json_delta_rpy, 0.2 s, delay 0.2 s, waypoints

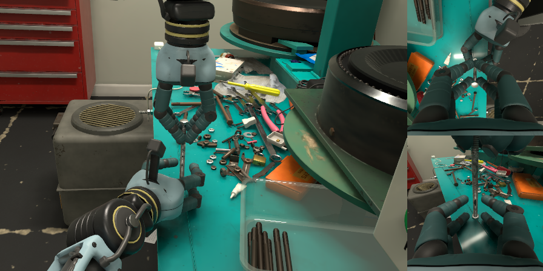R 347 211 34, 47 86 -22, 88 -48 0, 20, tips 19 -19 131, 19 18 131, -19 19 131, -19 -19 131. L 346 193 132, 1 -1 -100, -100 7 -1, 0, tips 19 5 131, 19 -8 131, -19 -11 131, -19 10 131. Camera 293 -324 398, 14 87 -47, 99 -13 6

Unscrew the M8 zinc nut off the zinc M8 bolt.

{"right": {"position": {"x": 0.1, "y": -0.5, "z": -0.7}, "rotation": {"roll": -0.1, "pitch": 0.0, "yaw": 3.6}, "thumb": {"thumb_x": 0.0, "thumb_y": -0.1, "thumb_z": 0.0}, "index": {"index_x": 0.0, "index_y": 0.1, "index_z": -0.1}, "middle": {"middle_x": 0.0, "middle_y": -0.1, "middle_z": 0.1}, "ring": {"ring_x": 0.0, "ring_y": 0.8, "ring_z": 0.3}}, "left": {"position": {"x": -14.1, "y": 7.4, "z": 0.6}, "rotation": {"roll": 0.4, "pitch": 0.1, "yaw": -49.6}, "thumb": {"thumb_x": 0.0, "thumb_y": -1.3, "thumb_z": -1.1}, "index": {"index_x": 0.0, "index_y": 3.7, "index_z": -1.5}, "middle": {"middle_x": 0.0, "middle_y": 6.3, "middle_z": -1.8}, "ring": {"ring_x": 0.0, "ring_y": -5.4, "ring_z": -2.1}}}
